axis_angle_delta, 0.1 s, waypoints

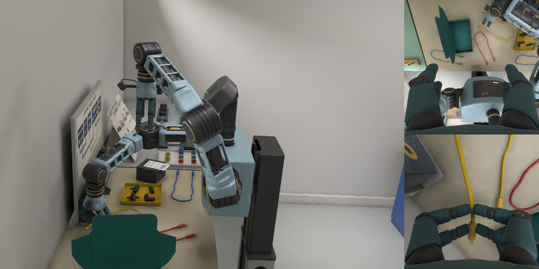R 524 -11 64, 0 0 -100, -90 44 0, 0, tips 19 -7 109, 19 9 109, -19 12 108, -19 -11 107. L 332 110 544, 0 0 -100, 0 -100 0, 112, tips 19 66 131, 19 -66 131, -19 -66 131, -19 66 131. Base. Camera 227 1510 1032, -5 -93 -35, -100 3 6

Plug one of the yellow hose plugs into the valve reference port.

right position: -1.3 -1.0 4.2; rotation: -0.01 0.05 -1.00 2.7; thumb: 0.0 1.7 -1.8; index: 0.0 -2.4 -2.8; middle: 0.0 -2.3 -2.6; ring: 0.0 2.2 -2.4
left position: 0.0 -0.1 0.0; rotation: 0.32 -0.87 -0.38 0.1
base: 0.0 0.0 0.0
